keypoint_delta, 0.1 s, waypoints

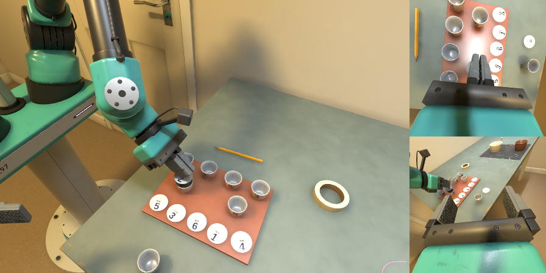R -268 307 107, 99 13 9, 9 1 -100, 94. L -53 407 308, 62 71 -34, -48 0 -88, 2. Camera 494, -2 71 71, 100 2 0

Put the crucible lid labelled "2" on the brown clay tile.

L500497500503500504498500496
